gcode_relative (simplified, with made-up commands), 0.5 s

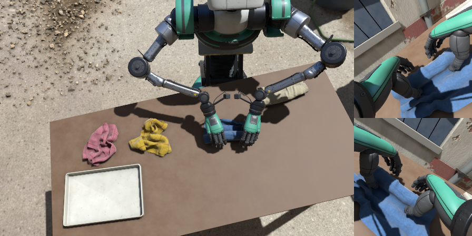R 509 -43 827, 25 25 -94, 93 19 30, 62, tips 15 9 124, 21 85 126, 4 85 126, -12 86 122, -28 87 109. L 509 56 827, 25 -23 -94, -94 16 -29, 64, tips 15 -8 125, 21 -86 125, 4 -87 125, -13 -86 122, -28 -89 109. Base. Camera 1014 -165 2154, -42 -7 -91, 0 100 -7

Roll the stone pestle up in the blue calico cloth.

T1 G91 G1 X-0.2 Y-0.1 Z-0.4 A0.0 B0.9 C-0.4 S39.2
T1 M100 (thumb) 0.1 13.1 -0.8
T1 M100 (index) 0.1 -11.4 -0.4
T1 M100 (middle) 0.0 -12.2 0.1
T1 M100 (ring) 0.0 -12.1 0.0
T1 M100 (little) 0.0 -11.8 0.1
T2 G91 G1 X0.5 Y-0.2 Z-0.3 A0.0 B1.0 C0.0 S41.8
T2 M100 (thumb) 0.0 -11.9 -0.4
T2 M100 (index) -0.4 13.6 0.3
T2 M100 (middle) 0.6 12.9 0.0
T2 M100 (ring) 0.0 12.1 0.0
T2 M100 (little) 0.1 14.1 0.1
